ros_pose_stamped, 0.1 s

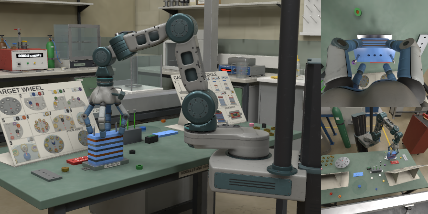R 559 68 990, 0 0 -100, 97 25 0, 89, tips 0 -55 158, 53 0 158, 0 53 158, -53 0 158. Base. Camera -112 1550 1342, 30 -94 -16, -95 -30 1
pose: {position: {x: 0.5592, y: 0.0678, z: 0.9896}, orientation: {x: 0.611, y: 0.792, z: 0.001, w: 0.001}}
gripper: {position: 0.0894}
thumb: {thumb_x: 0.0000, thumb_y: -0.0554, thumb_z: 0.1578}
index: {index_x: 0.0528, index_y: 0.0000, index_z: 0.1579}
middle: {middle_x: 0.0000, middle_y: 0.0529, middle_z: 0.1576}
ring: {ring_x: -0.0527, ring_y: 0.0000, ring_z: 0.1577}
base: {forward: 0.0000, left: 0.0000, turn_left: 0.000}

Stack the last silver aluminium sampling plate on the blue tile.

pose: {position: {x: 0.5589, y: 0.0677, z: 0.9894}, orientation: {x: 0.611, y: 0.792, z: 0.001, w: 0.001}}
gripper: {position: 0.1005}
thumb: {thumb_x: 0.0000, thumb_y: -0.0598, thumb_z: 0.1574}
index: {index_x: 0.0606, index_y: 0.0000, index_z: 0.1574}
middle: {middle_x: 0.0000, middle_y: 0.0600, middle_z: 0.1576}
ring: {ring_x: -0.0604, ring_y: 0.0000, ring_z: 0.1576}
base: {forward: 0.0002, left: 0.0000, turn_left: 0.000}
